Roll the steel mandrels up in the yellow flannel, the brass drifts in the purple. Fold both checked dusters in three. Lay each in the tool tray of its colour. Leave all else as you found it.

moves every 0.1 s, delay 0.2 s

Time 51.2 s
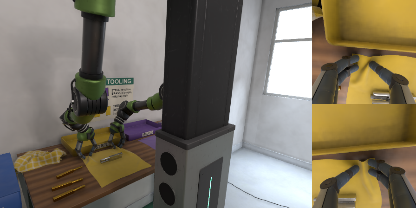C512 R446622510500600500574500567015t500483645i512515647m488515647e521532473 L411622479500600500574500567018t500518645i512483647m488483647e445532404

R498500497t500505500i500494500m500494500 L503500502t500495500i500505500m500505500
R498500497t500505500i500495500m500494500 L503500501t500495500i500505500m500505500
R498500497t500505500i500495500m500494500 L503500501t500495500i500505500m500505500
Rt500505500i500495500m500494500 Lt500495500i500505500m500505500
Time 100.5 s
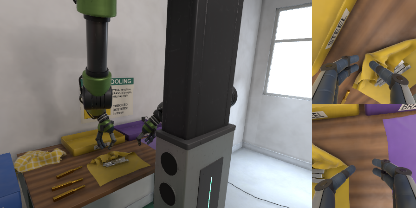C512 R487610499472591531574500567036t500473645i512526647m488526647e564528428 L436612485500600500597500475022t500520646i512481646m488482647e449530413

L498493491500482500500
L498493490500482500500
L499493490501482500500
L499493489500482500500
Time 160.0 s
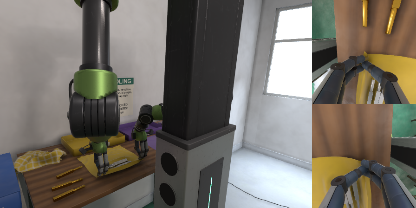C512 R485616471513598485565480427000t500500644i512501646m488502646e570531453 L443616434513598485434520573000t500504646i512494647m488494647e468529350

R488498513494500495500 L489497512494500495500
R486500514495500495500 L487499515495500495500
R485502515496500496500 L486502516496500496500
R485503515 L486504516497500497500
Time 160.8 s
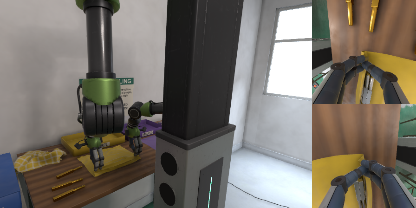C512 R477617479520595478564470429000t500500644i512501646m488502646e556534453 L436617443520596478436530571000t500504646i512494647m488495647e467533365

R496507504505500505500 L497507504505500505500
R498506502505500504500 L498506503505500504500
hold
R500502500
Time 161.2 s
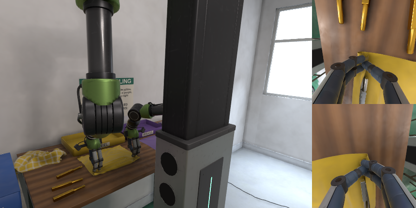C512 R475620481515597483565477427000t500500644i512501646m488502646e556534453 L435620445515597483435523572000t500504646i512494647m488495647e467533365

Rt500520487
hold
Rt500494502i500503501m500502501
hold
Rm500502500
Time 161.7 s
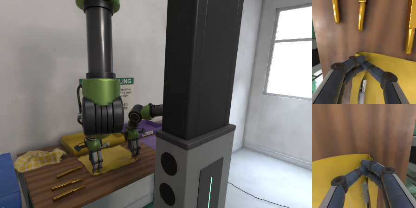C512 R475620481514598484565479427000t500500644i512501646m488502646e556534453 L434620445514598485435521573000t500503646i512494647m488494647e467533365

Rt500524485i500480489m500480489
Rt500525485i500479489
hold
Rt500520487i500482490
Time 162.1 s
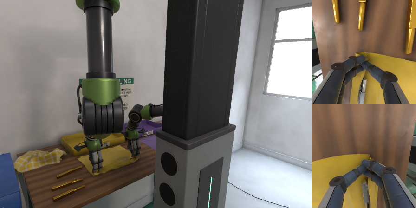C512 R475620481514598485565479427000t500501643i512501646m488501646e556534453 L434620445514598485435521573000t500503646i512494647m488494647e467533365

hold
Rt500494503i500503501m500503501
Rt500493502i500504501m500504501
hold
Rt500516491i500486493m500486493
Rt500524486i500480490m500480490
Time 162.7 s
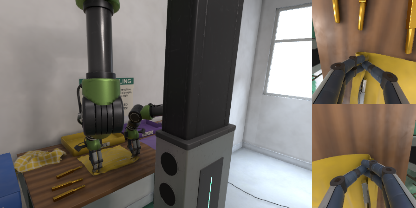C512 R475620481514598484565479427000t500497644i512503647m488504647e556534453 L434620445514598485435521573000t500503646i512494647m488494647e467533365

Rt500522487i500481490m500481490
Rt500520488i500482490m500482490
hold
Rt500497501i500502500m500501500
Rt500494502i500504501m500503501
hold
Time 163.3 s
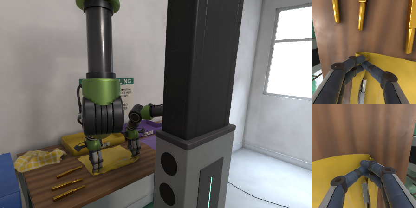C512 R475620481514598484565479427000t500501643i512501646m488501646e556534453 L434620445514598485435521573000t500503646i512494647m488494647e467533365

Ri500501500
Rt500507497i500493497m500493497
Rt500516491i500486493m500486493
Rt500522487i500481490m500481490
hold
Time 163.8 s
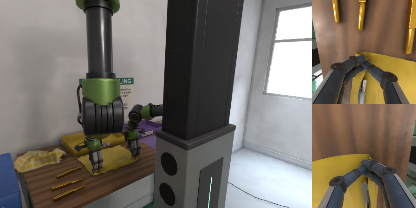C512 R475620481514598484565479427000t500500643i512502646m488502646e556534453 L434620445514598485435521573000t500503646i512494647m488494647e467533365

hold
Rt500499500i500499499m500499499
Rt500496501i500501500m500501500
Rt500496501i500502500m500502500
Rt500497501i500502500m500501500
Ri500501500
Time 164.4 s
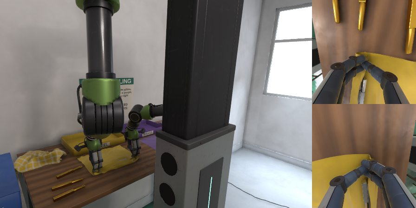C512 R475620481514598484565479427000t500498643i512503646m488503646e556534453 L434620445514598485435521573000t500503646i512494647m488494647e467533365

R500500500
R499500501m500501500 L499500501
R497500503 L498500503
R496499504t500497500i500501500 L496500505
R495499505 L496499505
R495499505 L495499505
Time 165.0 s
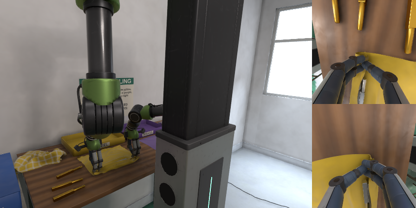C512 R474620482514598484565479427000t500498643i512503646m488503646e555534453 L434620445514598485435521573000t500503646i512494647m488494647e467533366

R495500504t500497501i500502501m500502501 L496499505
hold
Rt500497501
hold
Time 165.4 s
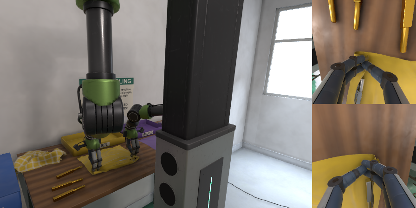C512 R473620483514598484565479427000t500497642i512503646m488503646e554535453 L433620447514598485435521573000t500503646i512494647m488494647e466534367

hold
R501500500502500503500t500497501i500502501 L500500499502500503500t500475484i500521489m500521489
R501500501504500505500t500493502i500506501m500505501 L499501499504500505500t500485490i500513493m500513493
R501501502506500506500t500488502i500512501m500511501 L498502499506500506500t500502497i500499498m500499498
R500502502507500506500t500486502i500513501m500513501 L497502501507500506500t500512499i500490499m500490499
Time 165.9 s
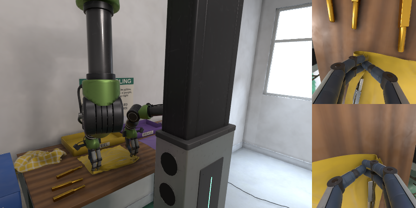C512 R472620484513598485565480427000t500495643i512505646m488505647e555534453 L432620448513598485434520573000t500504646i512494647m488494647e467534366

R498502504506500505500m500510500 L496501502506500505500t500514500i500489500m500488500
R496502505504500504500t500496501i500504500m500505500 L495501504504500504500t500512501i500490501
R494501508 L493501507t500505501i500496501m500496501
R492500510 L491500509m500499500
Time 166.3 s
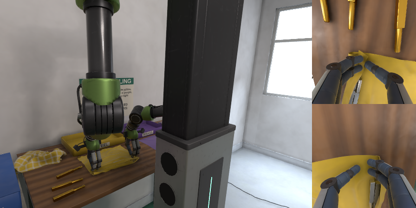C512 R472621485507599493566490426019t500481645i512518647m488517647e557534453 L431621448507599492433510574015t500517645i512485646m488485646e467533364

R491498511t500501500m500499500 L490498510t500499500
R490497511i500499500 L490497510
L493497507
R496497504t500501500 L496498504
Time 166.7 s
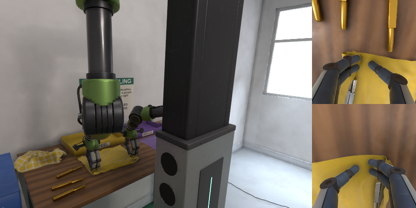C512 R470621488506600493566491426019t500481645i512517647m488517647e554535453 L428621451506600493433509574017t500518645i512484647m488484646e467534367

Rm500499499
hold
hold
hold
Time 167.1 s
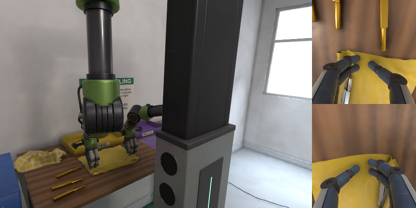C512 R468621490506600493566491426017t500482645i512517647m488516647e553535453 L427620453506600493433509574017t500517645i512484647m488484646e466534368

R501495499501500501500t500495500i500504499m500505500 L501494499501500501500t500505500i500495500m500495500
R502489498502500502500 L502488498502500502500
R504483495504500503500i500504500 L505483496504500503500
R506481491504500504500t500499500 L509482493504500504500
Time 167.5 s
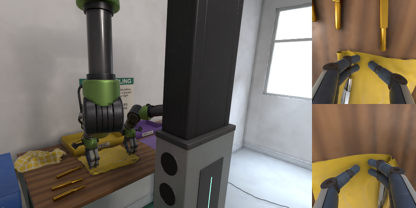C512 R468620490506600493566491426020t500480645i512518647m488518646e554535453 L427620453505600494433508574021t500520645i512482647m488482646e467534367

R509483486504500504500 L514483491504500504500
R511487482504499503500 L517487489503500503500
R510492482 L517492489503500502500
R508496485502500502500 L514496491
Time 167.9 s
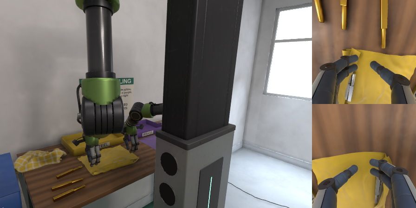C512 R470614487502600498566497425025t500478645i512521647m488521646e561533452 L429614451501600498433503574026t500522645i512479647m488479646e468532360

R505499490 L509498494
L505499497
hold
L501500499
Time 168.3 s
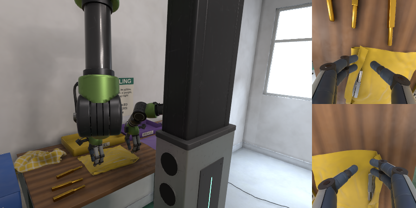C512 R472613483500600500567500425025t500478645i512521647m488521646e565533452 L433613448500600500433500574026t500522645i512479647m488479646e468531356

hold
R501499500
R500499496 L502500500501500501500
R498499491501500501500 L505500500503500503500
R496500482503500502500 L508502501505500505500
R494502474504500504500 L512504501507500507500
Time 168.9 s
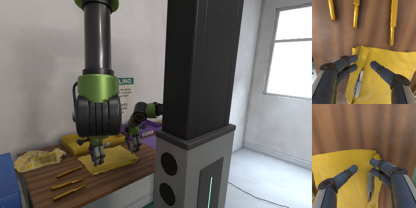C512 R472613482500600500567500425025t500478645i512521647m488521646e565533453 L434613448500600500433500574026t500522645i512479647m488479646e468531355

R493503468505500505500 L512506502507500507500
R493504467505500505500 L511508501506500506500
R493506469505500505500 L508510501505500504500
R494509474504500504500 L505512501
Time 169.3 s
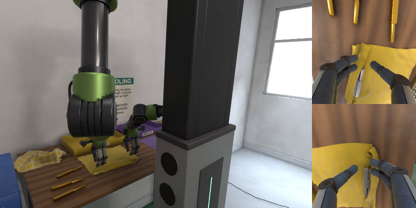C512 R469614473495600506566507426025t500478645i512521647m488521646e566532457 L437615449492599508433489574026t500522645i512479647m488479646e464530352

R495511479503500503500 L502513500
R497511485502500502500 L501511500
R498508490 L500508500
R499505495
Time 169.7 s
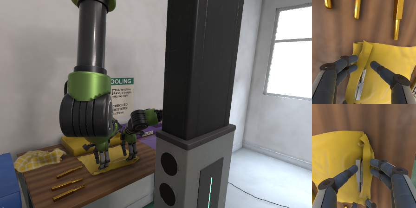C512 R467617466492599510566513426025t500478645i512521647m488521646e563533461 L438618449490599510434486573026t500522645i512479647m488479646e463530352

hold
hold
hold
hold
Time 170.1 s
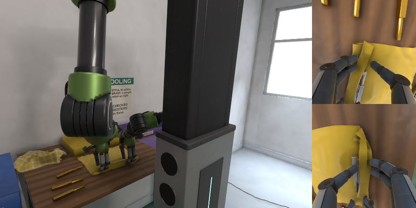C512 R467618465491599510566514426025t500478645i512521647m488521646e562533461 L438620449490599510434486573026t500522645i512479647m488479646e463530353

hold
R499500501 L499500501
R498500503 L498500503
R495500506 L496500505
R493499508 L494500507
R491499509 L492500508
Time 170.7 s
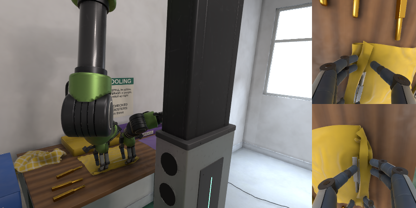C512 R466618466491599510566514426025t500478645i512521647m488521646e562533460 L438620450490599510433486573026t500522645i512479647m488479646e463530353

R491499509 L492499509
R491500510 L492499509
R491500510 L492500509
R491500510 L492500509
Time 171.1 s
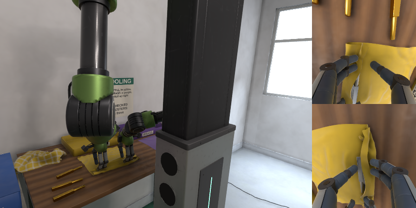C512 R463618469491599510566513426026t500478645i512521647m488521646e560534459 L435620452491599510434486573026t500522645i512479647m488479646e464531356

R491500510 L491500509
R491500510 L492499509
R491500510 L492499509
R491500510 L492499509
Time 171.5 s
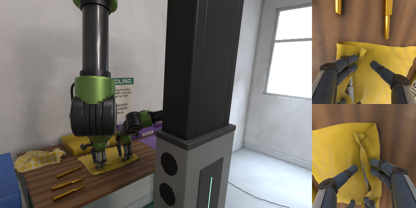C512 R461618472491599510566513426026t500478645i512521647m488521646e557534458 L432620455491599510433486573026t500522645i512479647m488479646e465532359

R491501510 L492499509
R492501509i500499499 L493500508
R493502508 L494500507
R495502506 L495500505
